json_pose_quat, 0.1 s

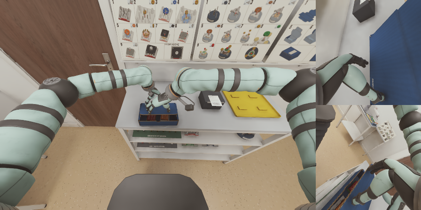R 412 -5 156, 14 0 -99, -8 100 -1, 75, tips 13 -5 104, 18 83 106, 3 83 105. L 532 31 83, -19 26 -95, -61 72 32, 81, tips 13 6 103, 18 -89 104, 4 -90 105. Base. Head 0 45. Camera 119 0 546, 65 0 -76, 0 -100 0
{"right": {"position": [0.412, -0.005, 0.156], "rotation": [0.069, -0.040, 0.997, -0.001], "gripper": 0.075, "thumb": [0.013, -0.005, 0.104], "index": [0.018, 0.083, 0.106], "middle": [0.003, 0.083, 0.105]}, "left": {"position": [0.532, 0.031, 0.083], "rotation": [0.046, 0.337, -0.927, -0.156], "gripper": 0.081, "thumb": [0.013, 0.006, 0.103], "index": [0.018, -0.089, 0.104], "middle": [0.004, -0.090, 0.105]}, "base": [0.000, 0.000, 0.000], "head": [0.000, 0.780]}

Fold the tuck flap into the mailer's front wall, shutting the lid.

{"right": {"position": [0.406, -0.005, 0.135], "rotation": [0.069, -0.044, 0.997, -0.001]}, "left": {"position": [0.531, 0.031, 0.079], "rotation": [0.044, 0.367, -0.919, -0.138], "thumb": [0.014, 0.005, 0.103]}}
